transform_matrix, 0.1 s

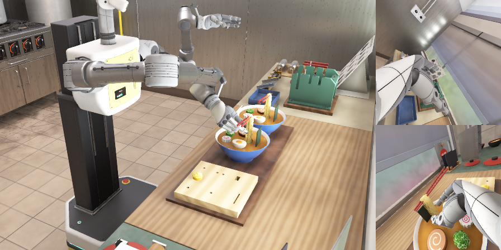R 675 -2 144, 78 27 -56, 32 -95 -1, 18, tips 15 26 134, 16 73 135, 7 47 71, -11 45 64. L 403 521 417, 99 -11 -10, -11 -99 -2, 104, tips 9 10 133, 25 -112 135, 6 -113 135, -11 -113 131. Base. Camera 1031 -1149 762, -41 79 -46, 89 46 0
right matrix: 0.528 0.324 0.785 0.675 0.174 -0.946 0.274 -0.002 0.831 -0.008 -0.556 0.144; gripper: 0.018; thumb: 0.015 0.026 0.134; index: 0.016 0.073 0.135; middle: 0.007 0.047 0.071; ring: -0.011 0.045 0.064
left matrix: 0.093 -0.111 0.989 0.403 -0.035 -0.994 -0.108 0.521 0.995 -0.024 -0.096 0.417; gripper: 0.104; thumb: 0.009 0.010 0.133; index: 0.025 -0.112 0.135; middle: 0.006 -0.113 0.135; ring: -0.011 -0.113 0.131
base: 0.000 0.000 0.000

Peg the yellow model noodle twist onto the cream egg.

right matrix: 0.528 0.323 0.785 0.650 0.174 -0.946 0.272 -0.015 0.831 -0.007 -0.556 0.159; gripper: 0.027; thumb: 0.014 0.020 0.134; index: 0.016 0.081 0.135; middle: 0.007 0.048 0.076; ring: -0.011 0.043 0.070
left matrix: 0.092 -0.110 0.990 0.403 -0.036 -0.994 -0.108 0.522 0.995 -0.025 -0.095 0.417
